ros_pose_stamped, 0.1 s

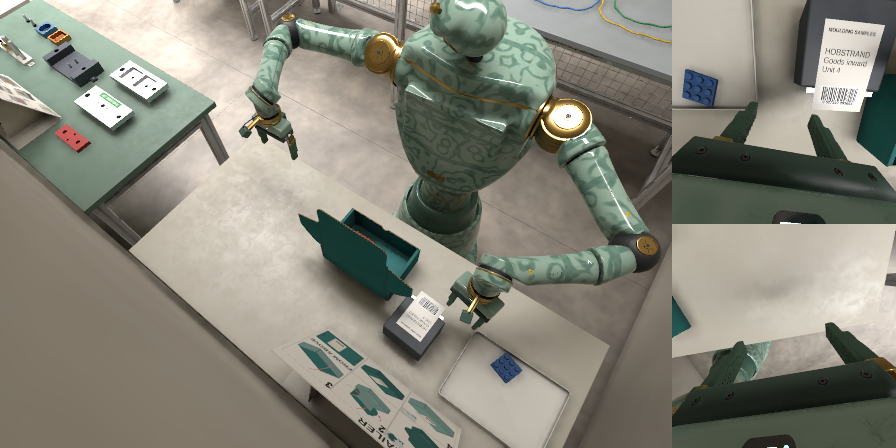R 377 -427 982, 0 0 -100, 0 -100 0, 110. L 495 269 903, 17 -5 -98, -24 -97 0, 71. Base. Camera 882 246 1919, -36 -34 -87, -59 81 -8
right_pose: {position: {x: 0.3768, y: -0.4269, z: 0.9816}, orientation: {x: -1.000, y: 0.000, z: 0.000, w: 0.001}}
right_gripper: {position: 0.1100}
left_pose: {position: {x: 0.4952, y: 0.2686, z: 0.9032}, orientation: {x: 0.989, y: -0.118, z: 0.090, w: 0.013}}
left_gripper: {position: 0.0711}
base: {forward: 0.0000, left: 0.0000, turn_left: 0.000}

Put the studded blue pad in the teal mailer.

right_pose: {position: {x: 0.3770, y: -0.4270, z: 0.9814}, orientation: {x: -1.000, y: 0.000, z: 0.000, w: 0.000}}
left_pose: {position: {x: 0.5021, y: 0.3231, z: 0.8953}, orientation: {x: 0.987, y: -0.137, z: 0.086, w: 0.013}}
left_gripper: {position: 0.0731}
base: {forward: 0.0000, left: 0.0001, turn_left: 0.000}
